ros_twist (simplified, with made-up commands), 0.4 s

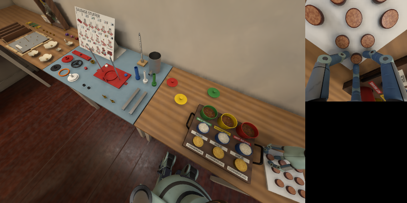R 333 -283 25, 0 1 -100, -44 90 0, 38, tips 0 -27 147, 23 13 146, -23 13 146. Base. Camera 33 242 613, 42 24 -88, 50 -87 0

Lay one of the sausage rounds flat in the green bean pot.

twist: {linear: {x: 0.000, y: 0.000, z: -0.003}, angular: {x: 0.00, y: 0.00, z: 0.00}}
gripper: {position: 0.028}
thumb: {thumb_x: 0.000, thumb_y: 0.015, thumb_z: 0.001}
index: {index_x: -0.014, index_y: -0.007, index_z: 0.000}
middle: {middle_x: 0.013, middle_y: -0.008, middle_z: 0.001}
cmd_vel: {linear: {x: 0.000, y: 0.000}, angular: {z: 0.000}}
